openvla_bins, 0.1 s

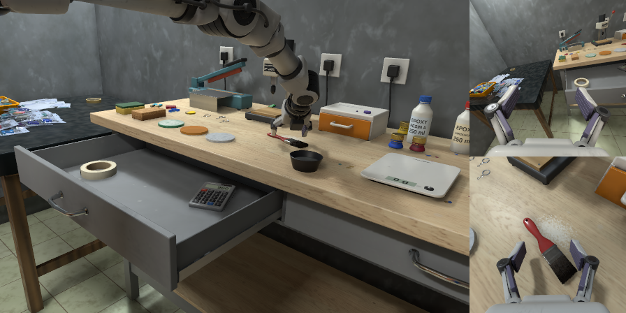R 161 -73 1036, -3 43 90, 100 3 2, 79. L -843 -201 791, 49 -21 85, 81 46 -36, 96. Camera 459, 3 -94 -33

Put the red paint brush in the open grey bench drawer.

128 128 128 128 128 128 209 128 128 128 128 128 128 255
